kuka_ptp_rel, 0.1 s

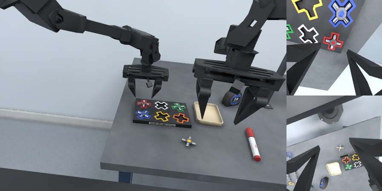R joints 62 30 69 4 81 64, 283 -24 190, -6 4 -100, 5 100 3, 66. L joints 36 51 56 -6 65 41, 544 139 60, 17 0 -99, -4 100 -1, 58. Camera -30 131 410, 85 1 -53, 7 -99 9

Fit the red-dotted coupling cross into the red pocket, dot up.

L: PTP_REL {A1 0.00, A2 -3.49, A3 3.67, A4 0.02, A5 -0.03, A6 0.01}
L: GRIP(65.9)
